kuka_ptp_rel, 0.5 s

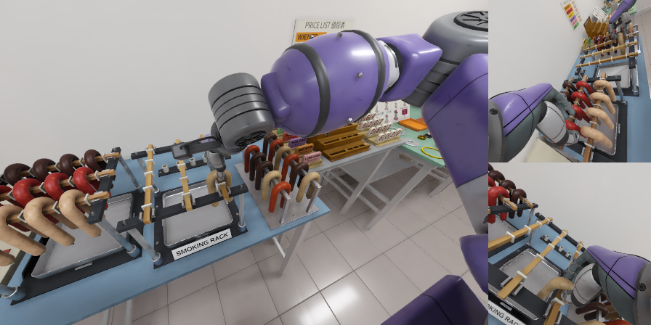R joints 139 42 -105 131 63 -77 90, 463 -80 1037, 4 -1 -100, 100 6 4, 18, tips 15 30 124, 23 63 125, 6 62 125, -10 43 56. L joints 129 75 -81 80 112 -81 -37, 507 404 1118, 0 0 -100, -71 71 0, 30, tips 15 -24 125, 24 -69 125, 6 -69 125, -10 -40 66. Torso joints 422. Base. Camera 169 -31 1312, 71 -28 -64, -37 -93 0

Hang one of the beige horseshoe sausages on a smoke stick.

R: PTP_REL {A1 0.08, A2 -0.60, A3 0.37, A4 0.07, A5 0.19, A6 -2.13, A7 3.27}
R: GRIP(3.1)
